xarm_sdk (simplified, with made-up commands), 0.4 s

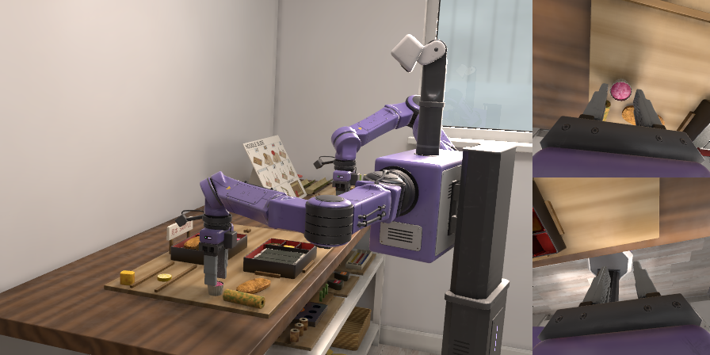R 342 -109 134, 0 0 -100, 24 -97 0, 42. L 385 466 55, 0 0 -100, 24 -97 0, 47. Base. Camera -483 1596 542, 54 -83 -17, -83 -55 4
right.set_servo_cartesian([341.7, -109.2, 133.8, 179.9, 0.2, 13.6])
right.set_gripper_position(380)
left.set_servo_cartesian([385.2, 466.3, 55.3, 179.9, 0.0, 13.7])
left.set_gripper_position(421)
base.move(0.0, 0.0, 0.0)

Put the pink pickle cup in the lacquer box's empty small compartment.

right.set_servo_cartesian([341.8, -109.4, 133.7, 179.9, 0.2, 13.6])
left.set_servo_cartesian([385.3, 466.4, 46.1, 179.9, -0.1, 13.7])
